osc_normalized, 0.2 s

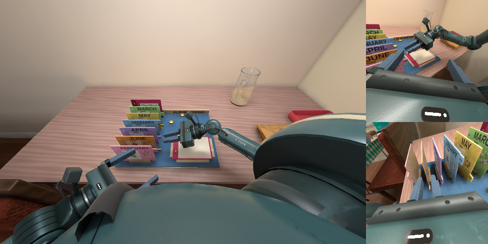R 422 -115 891, 42 84 -33, 90 -45 0, 20. L 295 3 983, 32 -93 -20, -95 -33 1, 110. Base. Head -27 46. Camera 101 -36 1332, 62 -31 -72, -45 -89 0

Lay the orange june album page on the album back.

[0.012, 0.034, -0.014, 0.000, 0.000, 0.000, 0.64, 0.000, 0.000, 0.000, 0.000, 0.000, 0.000, -1.00, 0.000, 0.000, 0.000, 0.000, 0.000]
